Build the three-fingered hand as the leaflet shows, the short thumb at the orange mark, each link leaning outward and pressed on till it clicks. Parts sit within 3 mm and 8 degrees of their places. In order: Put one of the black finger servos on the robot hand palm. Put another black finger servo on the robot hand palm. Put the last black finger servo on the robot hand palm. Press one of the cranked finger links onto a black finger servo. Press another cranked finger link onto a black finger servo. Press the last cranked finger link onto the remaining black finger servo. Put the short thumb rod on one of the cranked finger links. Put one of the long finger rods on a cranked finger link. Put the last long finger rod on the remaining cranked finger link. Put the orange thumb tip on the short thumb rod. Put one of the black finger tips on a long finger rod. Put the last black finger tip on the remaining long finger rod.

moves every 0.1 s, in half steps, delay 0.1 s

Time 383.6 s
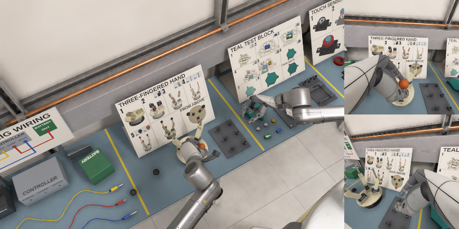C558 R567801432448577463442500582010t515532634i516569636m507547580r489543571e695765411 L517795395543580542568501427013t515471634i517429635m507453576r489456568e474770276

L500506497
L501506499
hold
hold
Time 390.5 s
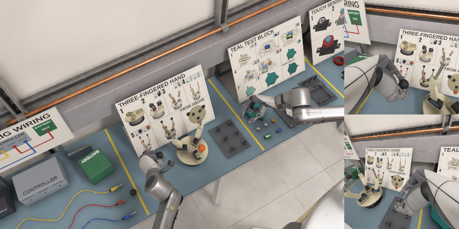C558 R567801431448577463442500582010t515532634i516569636m507547580r489543571e695765411 L475808397538576553579504438013t515471634i516429636m507453576r489456567e470764266

L536402541501538501500e445402547
L537406542503536503500
L537410542503534503500t500497499
L534424539501530501500t500497499
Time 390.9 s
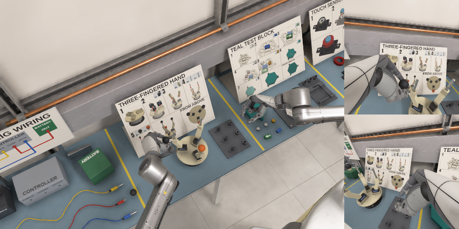C558 R567801431448577463442500582010t515532634i516569636m507547580r489543571e695765410 L482792404547576545563506423013t515471634i516429636m507453576r489456567e463750272

L532440536501526501500t500497499
L526470528501520501500t500496500
L520494520503514500500t500496500
L511510508501508499500t499496500
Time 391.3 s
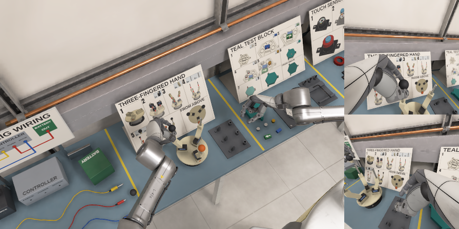C558 R567801432448577463442500582010t515532634i516569636m507547580r489543571e695765410 L488783411553576537549508413013t515471634i516430636m507453576r489456567e459737282

L504512501t499496499
Lt499496499
Lt499496499
L501498499t499496499
